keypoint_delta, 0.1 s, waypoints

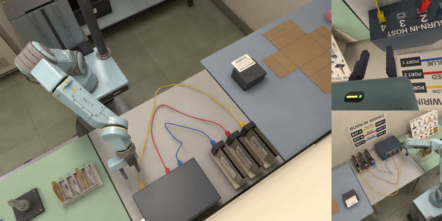R -140 942 233, 28 83 -48, 86 1 52, 40. Base. Camera 1981, -3 89 45, 100 3 0

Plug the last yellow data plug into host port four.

R491471515501499498501499499 B500500500
